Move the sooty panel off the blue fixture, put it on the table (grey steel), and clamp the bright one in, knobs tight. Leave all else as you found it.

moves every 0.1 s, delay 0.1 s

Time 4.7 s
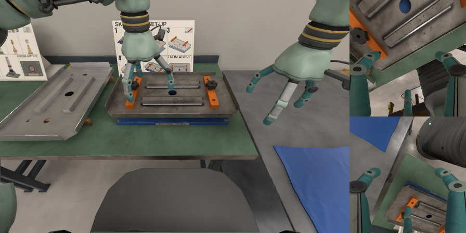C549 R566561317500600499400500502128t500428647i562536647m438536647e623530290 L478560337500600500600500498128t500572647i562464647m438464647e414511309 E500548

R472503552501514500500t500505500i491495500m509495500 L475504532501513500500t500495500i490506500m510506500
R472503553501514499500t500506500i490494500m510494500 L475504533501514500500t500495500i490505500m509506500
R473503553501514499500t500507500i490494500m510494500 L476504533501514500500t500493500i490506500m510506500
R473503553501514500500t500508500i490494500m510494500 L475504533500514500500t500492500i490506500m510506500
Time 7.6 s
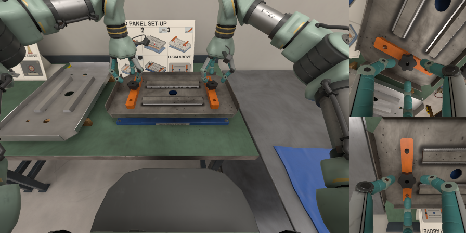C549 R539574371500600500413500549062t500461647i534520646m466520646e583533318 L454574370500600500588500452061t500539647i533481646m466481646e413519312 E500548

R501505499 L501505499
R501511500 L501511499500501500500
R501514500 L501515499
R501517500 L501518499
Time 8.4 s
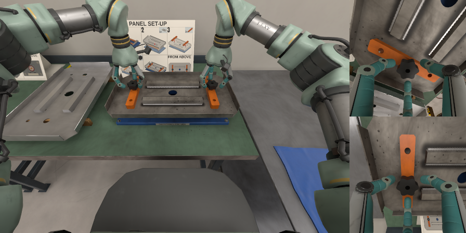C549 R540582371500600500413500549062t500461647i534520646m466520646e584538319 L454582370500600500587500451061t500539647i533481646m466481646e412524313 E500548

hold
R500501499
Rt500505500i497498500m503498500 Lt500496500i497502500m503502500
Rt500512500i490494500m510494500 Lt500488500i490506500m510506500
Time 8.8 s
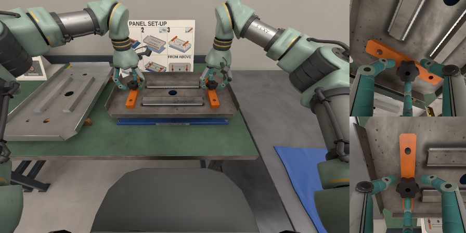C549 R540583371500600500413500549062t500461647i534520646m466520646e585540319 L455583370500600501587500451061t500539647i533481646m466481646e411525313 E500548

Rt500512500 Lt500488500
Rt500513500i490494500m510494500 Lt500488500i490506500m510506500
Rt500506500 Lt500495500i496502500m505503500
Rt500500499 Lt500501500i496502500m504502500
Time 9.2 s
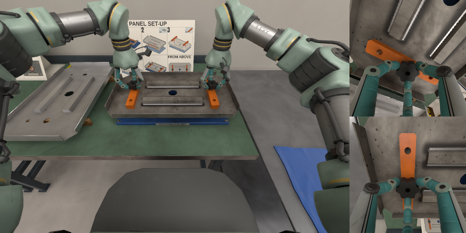C549 R540584371500600500413500549039t500473647i524514646m476514647e585540319 L455583370500600501587500451039t500527647i524486646m476486646e411525313 E500548

Rt500507497i493496497m507496497 Lt500494497i493504497m507504497
Rt500518492i481488490m519488490 Lt500482493i480512490m520511490
Rt500528487i470482481m530483481 Lt500473487i470518481m530517481
Rt500529484i468481478m532481478 L500499498t500472485i468519478m532518478
Rt500528485
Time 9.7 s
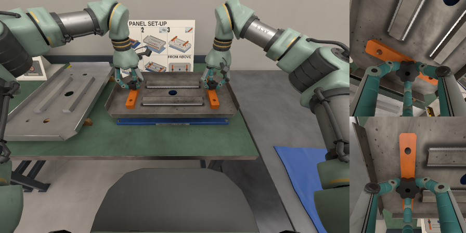C549 R540584371500600500413500549034t500475647i522513646m478513646e585540319 L455584370500600500587500451035t500525646i522487646m478487646e411525313 E500548

Rm531481479 Lm531519479
Lt500474486i469519479
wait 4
L499498499
hold
hold
R500497499500478500500 L498498499500480500500
R499497499500455500500 L498498499500460500500
R500497499500435500500 L498498499500443500500
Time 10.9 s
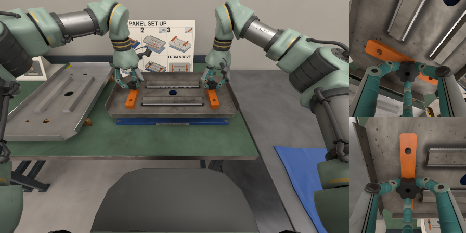C549 R540584371500600500413500549033t500476646i522513646m479513646e585540319 L454584370500600501587500451033t500524646i522487646m479487646e411525313 E500548

R499497499501427500500 L499498499500436500500
R499497498501424500500e499491499 L499498499500433500500
R499497498500424500500 L499498498500432500500e502510504
R499497498500423499500 L498498498500432500500
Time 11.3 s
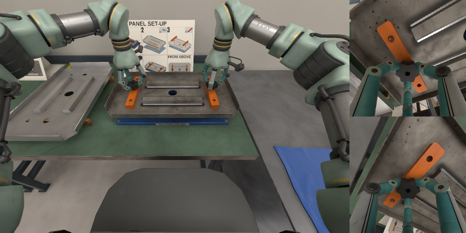C549 R540584371500600500401500486033t500476646i521513646m479513646e585536318 L454584370500600500600500505033t500524646i522488646m479487646e411526314 E500548

R499497498500423499500 L498498498500433500500
R499497498500423500500 L498498498500433500500
R500497498500423500500 L499498498500432500500
R500497498500423500500 L499498498500432500500
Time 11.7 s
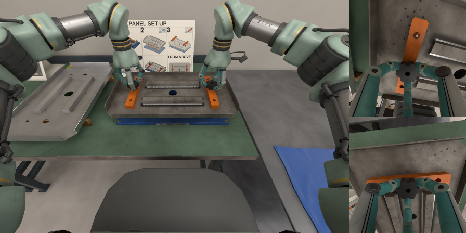C549 R539584371500600500452500412033t500476646i521513646m478513646e585533317 L454584370500600500565500576033t500524646i521488646m479487646e410529314 E500548

R500497498500423500500 L499498498500432500500
R500497498500423500500 L499498498500432500500
R500497498500423500500 L499498498500432500500
R500497498500423500500 L499498498500432500500
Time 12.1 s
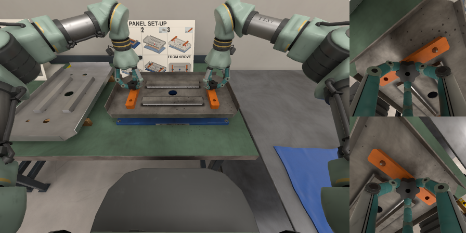C549 R539584371500600500532500405033t500476646i521513646m478513646e585530316 L454584370500600500498500600033t500524646i521487646m479487646e410531314 E500548

R500497498500423499500 L499498498500433500500e503513504
R500497498500423499500t500527486i470480479 L499498498501433500500
R500497498500423500500e496497500 L499498498501433500500
R500497498500423500500 L499498498500432500500
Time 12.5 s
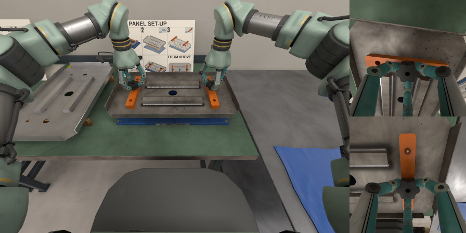C549 R539584371500600500591500459033t500476646i521513646m478513646e584527316 L454584370500600500432500573033t500524646i521487646m479487646e410534315 E500548

R501497498500423500500 L499498498500432500500
R501497498500423500500 L499498498500432500500
R500497499500423500500 L499498498501433500500
R500497499500423500500 L499498498501433500500t500474487i469520479m530520479
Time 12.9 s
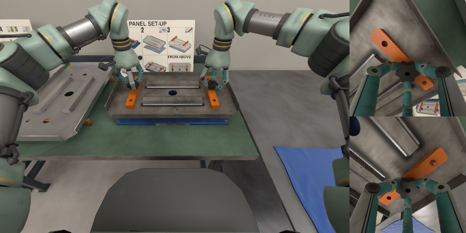C549 R539584371500600500592500539033t500476646i521513646m479513646e584525316 L454584370500600500400500510033t500524646i521487646m479487646e410537316 E500548

R500497499500426500500t500521491i476484486m525485486 L499498498500436500500t500480491i476516486m524516486
R500497499501442500500t500507497i491494496m509494496 L499498498500449500500t500493498i491506497m509506497
R500497499501461500500t500499500i501500500m499500500 L500498498500466500500t500501500i501500500m499500500
Rt500498500i502501500m498501500 L500498498500482500500t500502500i501499500m498499500
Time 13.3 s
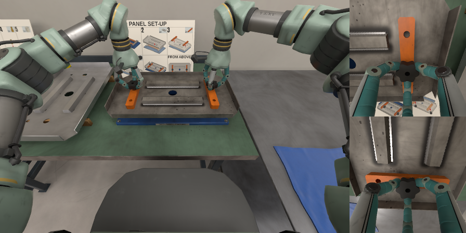C549 R539584371500600500544500590033t500475646i522513646m478513646e584523315 L454584370500600500413500451034t500524646i522487646m479487646e411540316 E500548

R500498498500491500500t500498500i503502500m498502500 Lt500503500i502498500m497499500
Rt500497500i503502500m498502500 Lt500504500i502498500m497499500
Rt500491499i507504500m493505500 L500499499t500509500i507496500m492497500
hold
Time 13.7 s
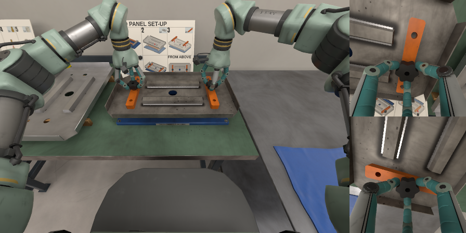C549 R540583371500600500521500598041t500472647i525515646m475514646e584523315 L454583370500600500426500433041t500528646i525485646m476484646e411541317 E500548

Rt500495500m495503500
Li502499500
hold
hold
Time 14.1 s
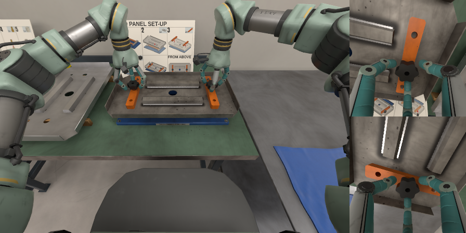C549 R540583371500600500520500598055t500464647i531518646m469518646e584523315 L454583370500600500426500433056t500536646i531482647m469481646e411541317 E500548

L501499498
hold
L501499499
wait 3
R500499499500523500500 L501498498500524500500
R500499499500547500500 L501498498500548500500
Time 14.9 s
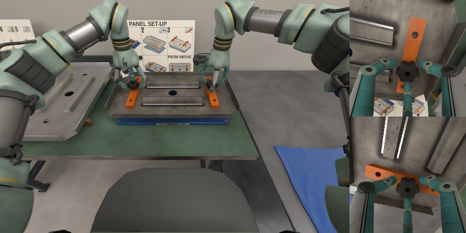C549 R540583371500600500520500598055t500464647i531518646m469518646e584523315 L454583370500600500426500433056t500536646i531482647m469481646e411541317 E500548

R501499499500568500500 L500498498500568500500e502493500
R501499498500576500500 L500499499500575500500
R501498498500579500500e499510504 L500499499500578500500
R500499498501580500500 L500499499500579500500
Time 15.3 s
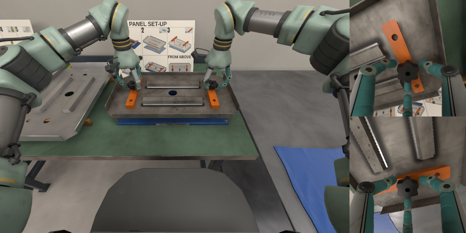C549 R540583371500600500578500563055t500464647i531518646m469518646e584524316 L455584370500600500400500495056t500536646i531482647m469482646e411539316 E500548

R500499499501580500500 L500498499501580500500
R500499499501580500500 L500498499500580500500
R500499498500580500500 L500498498500580500500
R500499498500580500500 L500499498500580500500
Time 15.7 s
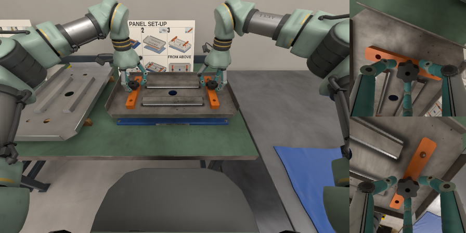C549 R540583371500600500598500482055t500464647i531518646m469518646e585526316 L455583370500600500431500572056t500536646i531482647m469482646e411535316 E500548

R500498499500580501500 L500499498500580500500
R500498499500580500500 L500499499500580500500
R500499499500580500500 L500498499500580500500
R500499498500580500500e498513504 L501498499500580500500
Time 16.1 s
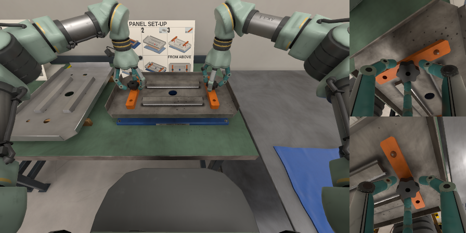C549 R540583371500600500551500414055t500464647i531518646m469518646e585528317 L455584370500600500509500600056t500536646i531482647m469482646e411531315 E500548

R500499498501580500500 L500498499500580500500
R501499498501581500500 L500498499500580500500
R501499499500581500500 L500499498500580500500
R500499499500580500500 L500499498500580500500
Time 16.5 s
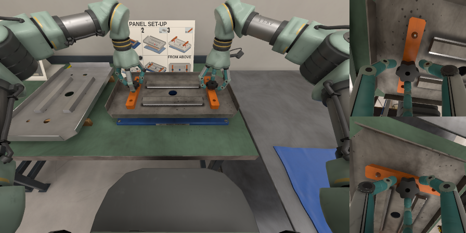C549 R540583371500600500468500405055t500464647i531518646m469518646e585532317 L455584370500600500582500558056t500536646i531482647m469482646e411528314 E500548

R500499499500580500500 L500499498500580500500
R499499498500580500500 L500499499500580500500
R500498498501580500500 L500499499500580500500e504499501
R500499498501580500500 L500498499500581500500
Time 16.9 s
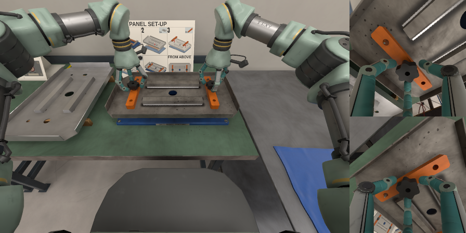C549 R540583371500600500412500453055t500464647i531518646m469518646e585535318 L455584370500600500599500487056t500536646i531482647m469482646e412525314 E500548

R500499499501580500500e494517505 L500498498500581500500
R500499499500577501500t500504500i497498500m503498500 L500498498500577500500t500497500i496502500m503502500
R500499498500560501500t500512500i490494500m510494500 L500499499500560500500t500489500i490506500m510506500
R500498499500540501500t500512500 L500499499500540500500t500489500i490506500
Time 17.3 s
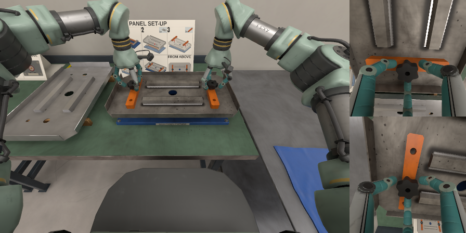C549 R540583371500600500411500545052t500466647i530517646m470517646e585539319 L455583370500600500546500411053t500534646i530483647m470482646e412524313 E500548

R500499498500521500500t500507500i491494500m510495500 L500499499500521500500t500489500i491505500m510506500
Rt500508496i490494495m510495495 Lt500496498i493504497m507504497
R500499499t500517491i478488487m521488487 Lt500486493i481511489m519511489
Rt500518490i476487485m523486485 L500499499t500480489i473516483m527515483
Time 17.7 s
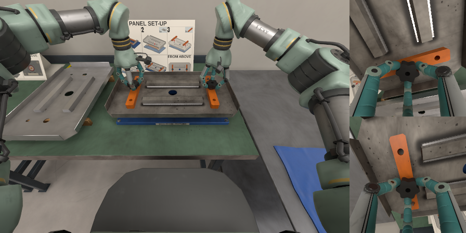C549 R540583371500600500425500566037t500474646i523513646m477514646e585541319 L455583370500600500522500402038t500527647i523487647m476487647e412523313 E500548

Rt500517492i478488488m521487488 Lt500484492i479512488m521511488
Rt500519491i475487486m523486486 Lt500482491i477513486m523512487
Rt500522489i472486483m526484484 Lt500480490i475515484m526513485
Rt500523488i471485482m527483482 Lt500477488i472517481m529515482
R500496499 L500496498t500478489
R500495499
L500495498
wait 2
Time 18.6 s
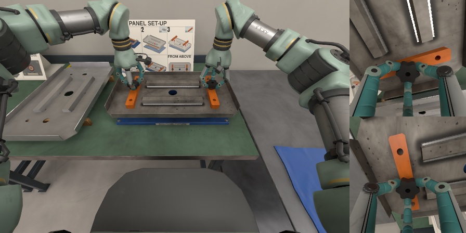C549 R540583371500600500425500566034t500475645i522512645m478513645e585541319 L455583370500600500522500402034t500525645i521488645m478488645e412523313 E500548

R501495499501476500500 L500495498500476500500
R501495499501452500500 L500495498500452500500
R501495499500432500500 L500495498500432500500
R500495499500424500500 L500495498501424500500
